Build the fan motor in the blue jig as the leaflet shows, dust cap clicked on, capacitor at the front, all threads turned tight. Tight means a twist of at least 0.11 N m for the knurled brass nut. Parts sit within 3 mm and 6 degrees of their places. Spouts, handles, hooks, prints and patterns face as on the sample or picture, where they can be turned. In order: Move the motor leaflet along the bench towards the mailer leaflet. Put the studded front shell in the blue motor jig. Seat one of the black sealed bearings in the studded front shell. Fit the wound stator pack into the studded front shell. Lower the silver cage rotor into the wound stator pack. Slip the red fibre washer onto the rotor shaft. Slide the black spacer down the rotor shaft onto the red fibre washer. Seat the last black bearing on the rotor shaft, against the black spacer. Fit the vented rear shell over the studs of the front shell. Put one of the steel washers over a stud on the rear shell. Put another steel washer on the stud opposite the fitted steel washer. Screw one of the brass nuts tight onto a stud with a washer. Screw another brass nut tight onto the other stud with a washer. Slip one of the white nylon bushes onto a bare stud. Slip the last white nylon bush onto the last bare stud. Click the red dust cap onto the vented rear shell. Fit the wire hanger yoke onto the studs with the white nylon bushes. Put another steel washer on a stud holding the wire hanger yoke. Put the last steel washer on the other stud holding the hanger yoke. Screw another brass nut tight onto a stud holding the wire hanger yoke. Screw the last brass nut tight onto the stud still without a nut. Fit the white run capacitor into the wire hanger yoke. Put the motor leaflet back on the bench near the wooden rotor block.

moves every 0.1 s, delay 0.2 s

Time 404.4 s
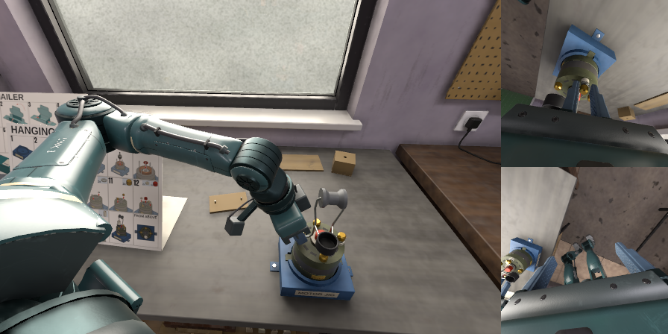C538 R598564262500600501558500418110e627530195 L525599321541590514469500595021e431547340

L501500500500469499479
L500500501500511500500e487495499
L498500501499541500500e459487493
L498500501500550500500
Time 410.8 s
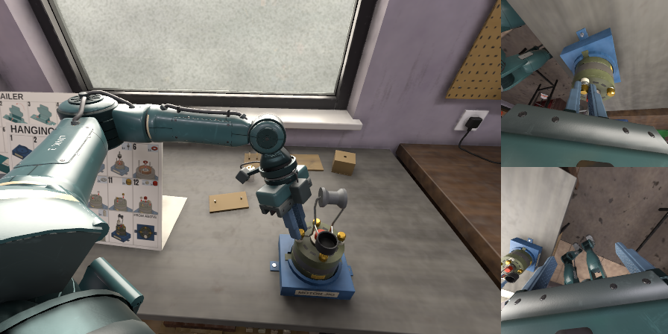C538 R598564262500600501558500418110e627530195 L525598322530590468572501570015e432545340

L499500500501457500500e476493493
L499500499501449499500
L500500499500450499500
L500501499500452500500
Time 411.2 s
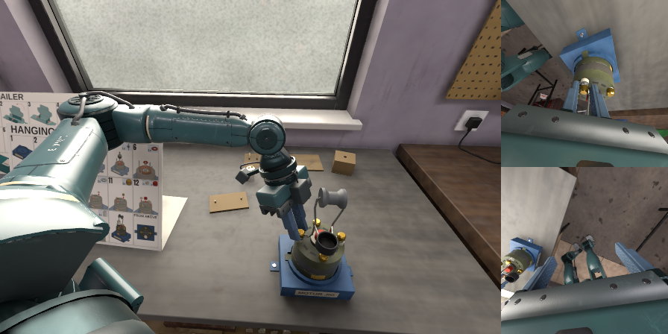C538 R598564262500600501558500418110e627531195 L525599322535590475557501582021e432546340

L500500499500453500500
L500500499500452500500
L500500499499452500500
L501500500499450500500
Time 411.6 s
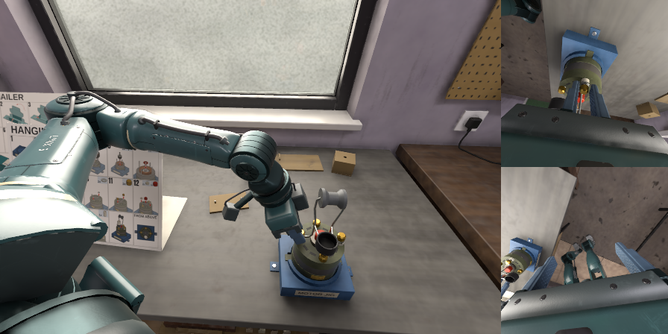C538 R598564262500600501558500418110e627531195 L525599321543590504492500600021e428545339

L501500500500448500500
L501500500500455499479
L500500500500493499500
L499501501500531500500e468494495
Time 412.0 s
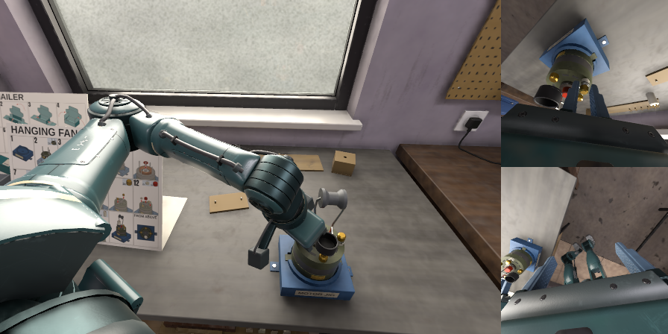C538 R598564262500600501558500418110e627531195 L525599321530590531429500570021e442547343

L498500501500549500500
L498500501500551501500e459489491
Re500499499 L499500501500550501500
L499500501500548500500
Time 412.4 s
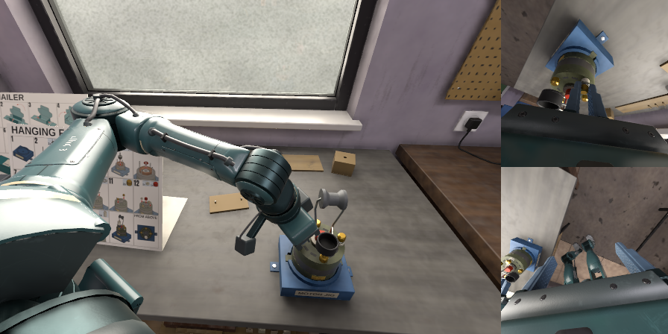C538 R598564262500600501558500418110e627530195 L525599321540590517461500592014e436546341

L499500501500546500500
L500500502500547500500
L500500502500548500500
L500500502500551499500
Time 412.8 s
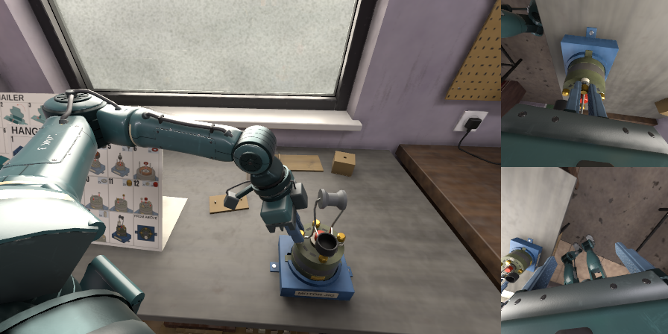C538 R598565262500600501558500418110e627530195 L525599321541590487529501596014e428544339

L501500502500553499510
L501500501501523499507
L500500500501480500500
L498500499501454500500e474492493
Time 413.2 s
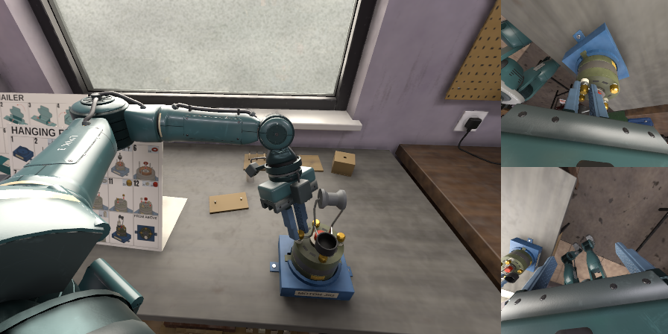C538 R598565262500600501558500418110e627530195 L525599322523590462584501554022e436546341

L499499499500450499500
L500499499500451499500
L500499499500451500500
Re500499500 L500500499500452500500e505507501
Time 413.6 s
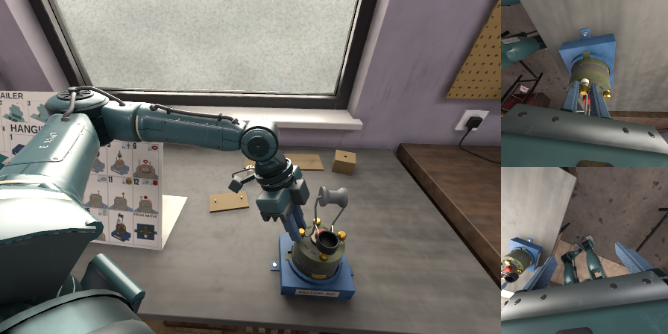C538 R598563262500600501558500418110e627530195 L525598321540590483539500592021e429543340

L501501499499452500500e514515505
L501501500499451500500
L501500500500448500500
L501499500500446500500
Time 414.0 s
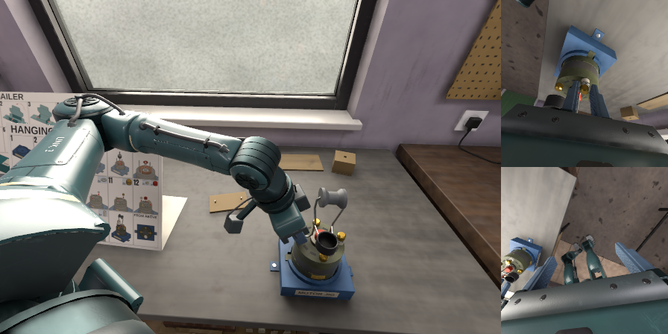C538 R598564262500600501558500418110e627530195 L525599321541590512471500596021e430546340

L501500500500464499479
L500500500500506500500
L498501501500539500500e461493493
L498500501500550500500e454487491
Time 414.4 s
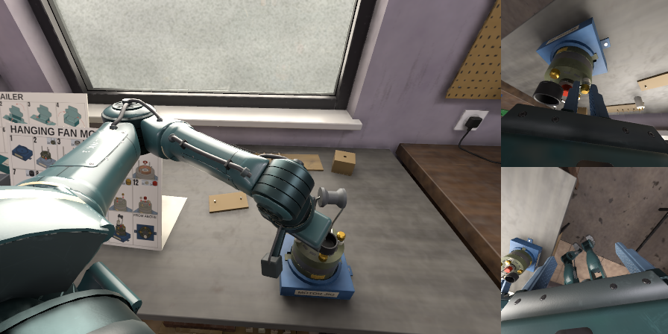C538 R598564262500600501558500418110e627530195 L525599321528590533424500565015e446549343

L498500501500550500500
L498500501500549500500
L498500501500548500500
L499500502500547500500
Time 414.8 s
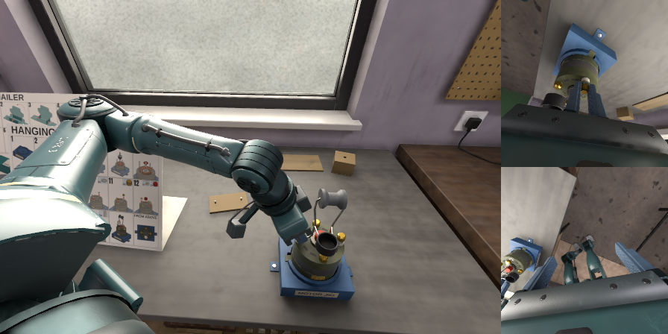C538 R598564262500600501558500418110e627530195 L525599321543590507483500599014e432546340

L499500502500548500500
L499500502500549500500
L500500502501552500500e525500508
Re500499499 L500500502500549499510
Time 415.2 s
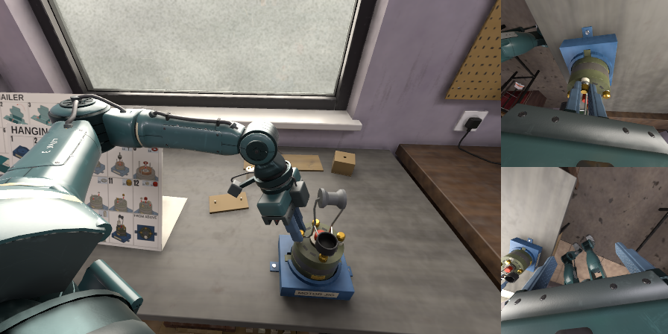C538 R598564262500600501558500418110e627530195 L525599321538590478549501587014e429546339

L500500502500511499507
L499500501501469499500
L498500499501450500500
L499499499500450500500
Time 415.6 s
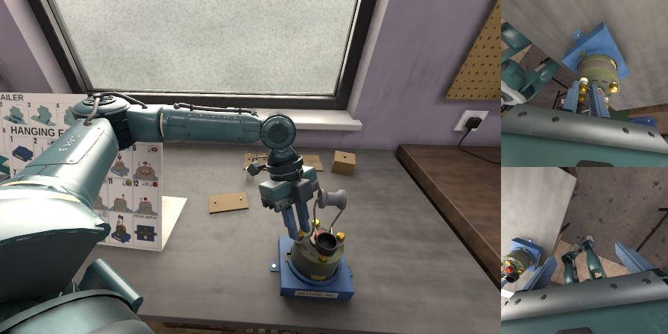C538 R598564262500600501558500418110e627530195 L525599321527590466577501564021e436546341

L501500500500452500500
L501500500500452500500
L500500499500452499500
L500500499500452499500
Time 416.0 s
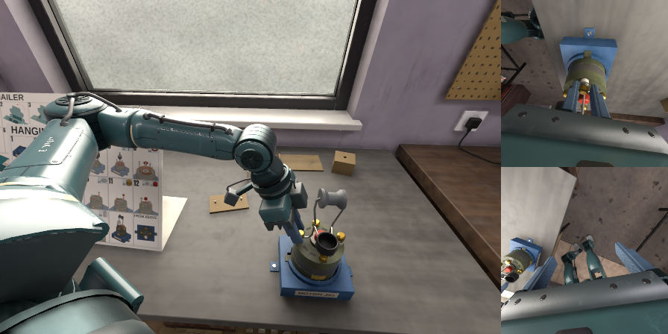C538 R598564262500600501558500418110e627530195 L525599321542590492518500598021e428545339

L500500500499452500500
L501500500499448500500
L501500500500446500479
L501500500500472500500
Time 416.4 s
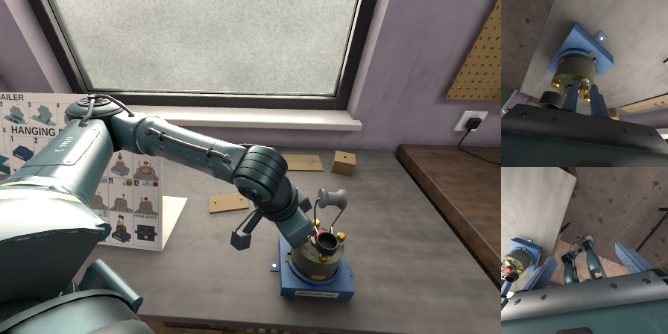C538 R598564262500600501558500418110e627530195 L525599321537590521451500587021e434547341

L500500500500514500500
L499500501500543500500e456489494
L498500502500551500500
L499500502500549500500
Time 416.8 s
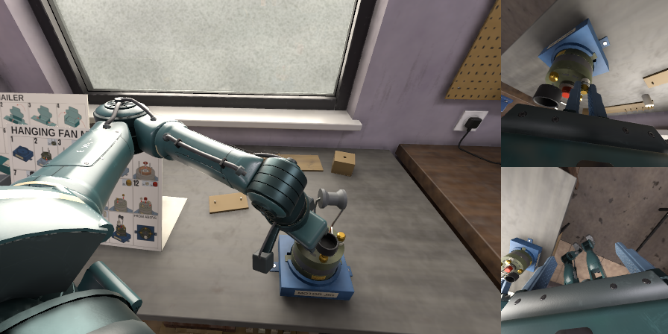C538 R598564262500600501558500418110e627530195 L525599321533590527438500578015e443549343

L499500502500549500500
L499500502500547500500
L500500502500547500500e497495500
L500500502500547500500
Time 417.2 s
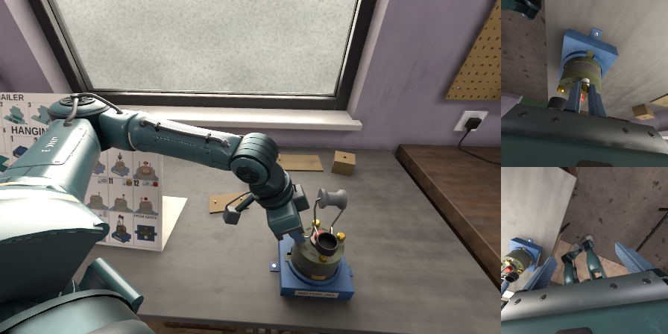C538 R598564262500600501558500418110e627530195 L525599321543590498504500600015e429545339

L500500502500549500500
L501500502500553499500
L501500502500543499510
L500500501500502499507
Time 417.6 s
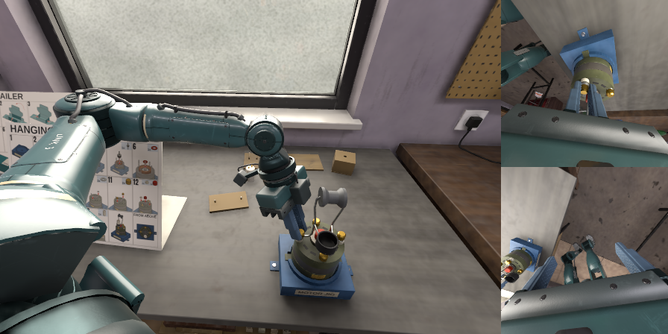C538 R598563262500600501558500418110e627530195 L525598321531590470567501574015e431544340

L500500500501464500500e477495494
L498500499501449500500
L499499499500450499500
L500501499499452500500
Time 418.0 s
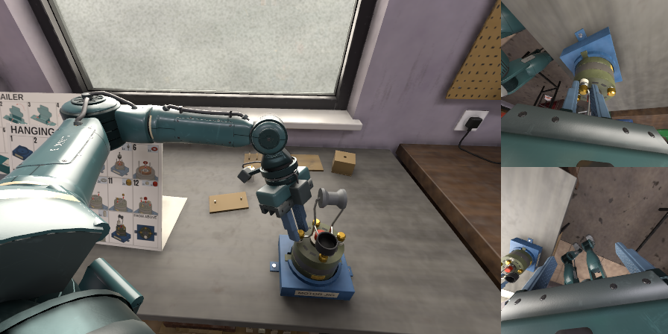C538 R598564262500600501558500418110e627531195 L525600322534590473561500579022e433546341

L501500499499453500500
L500500499500452500500e509509503
L500500499500450500500
L501500500500448500500
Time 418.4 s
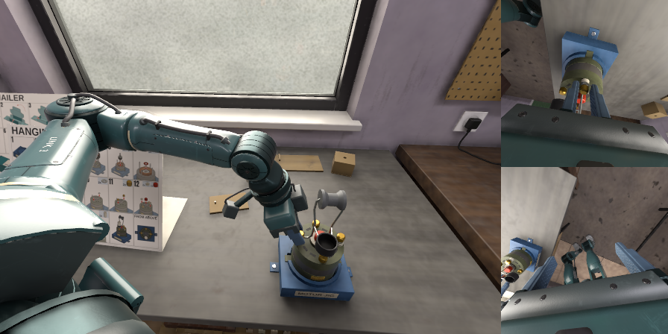C538 R598565262500600501558500418110e627530195 L525600321543590501497500600022e428545339

L502499501500447500500
L501500500500447500500
L500500500500464499500
hold
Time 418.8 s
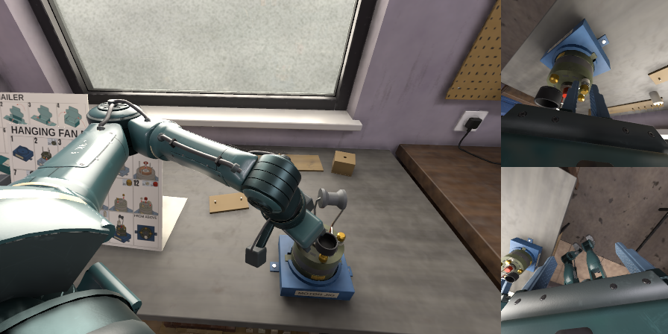C538 R598564262500600501558500418110e627530195 L525599321531590530431500572022e441549342

L499500500500497500500
hold
hold
L500500501500523500478
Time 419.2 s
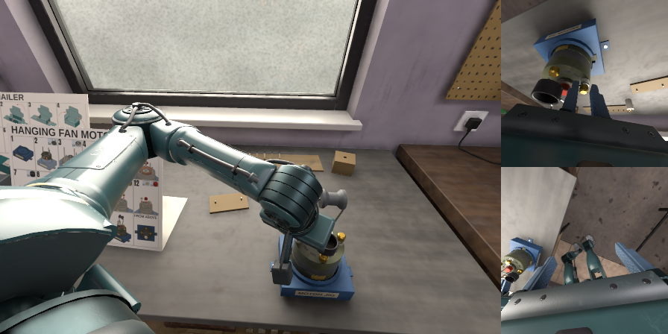C538 R598564262500600501558500418110e627530195 L525599321524590536416500555022e450551343

L499501501499544500500
L498500501500553500500e448485492
L499500500500551500500
L499500501500548500500
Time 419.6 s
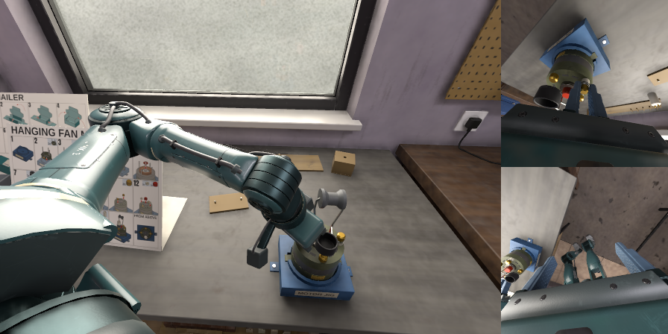C538 R598564262500600501558500418110e627530195 L525600321536590524444501583015e441550342

L499500501500547500500
L499500501501547500500
L499500501501547500500
L499500502501548500500
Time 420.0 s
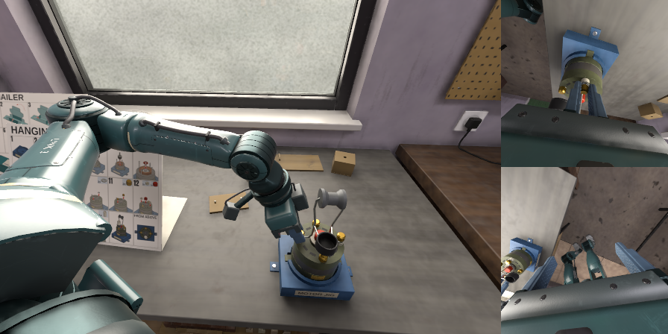C538 R598564262500600501558500418110e627530195 L525599321543590495510501599015e428546339

L500500502501551500500
L500500502501554500510e531500509
L500500501500528500507
L500500500500484500500
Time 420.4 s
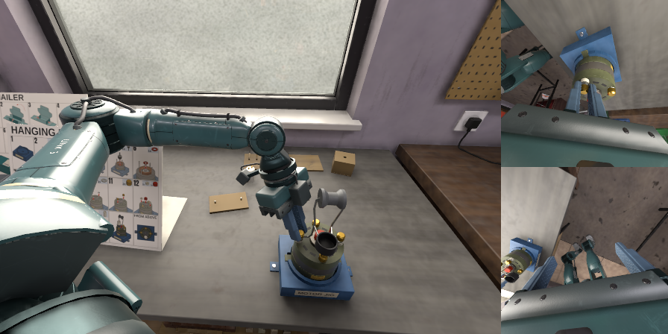C538 R598564262500600501558500418110e627530195 L525599321530590467573500568016e432547340

L498500499501455501500
L498499499501449500500
L500500499500451500500
L501500499499452500500
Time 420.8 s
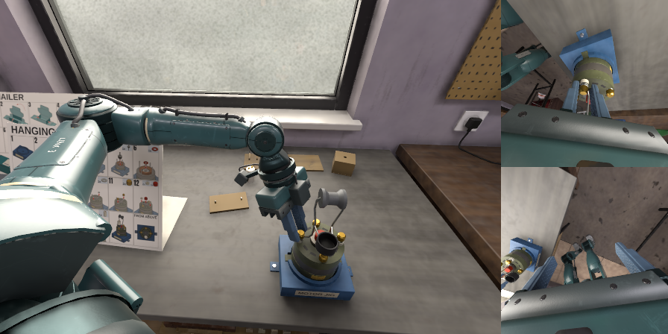C538 R598564262500600501558500418110e627530195 L525599322536590476555500583021e432546340

L500500499500453500500
L500500499500452500500
L501500499500451500500
L501500500500450500500
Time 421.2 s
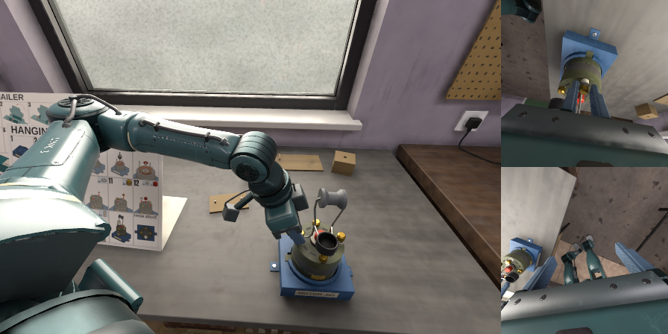C538 R598564262500600501558500418110e627530195 L525599321543590504491500600021e428546339

L501500500500447499500
L501500500500458499479
L500500500500497500500e502498501
L499500501499534500500e463491495
